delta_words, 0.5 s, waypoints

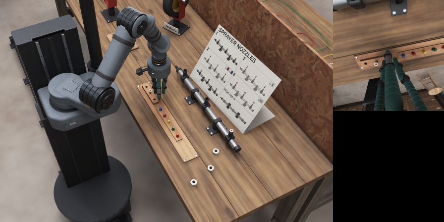R -30 1363 1230, 0 100 -1, 85 0 -52, 28. Base. Camera 1426, 0 77 64, 100 0 0

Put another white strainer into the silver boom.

R down 15 away 1 tipaway 0
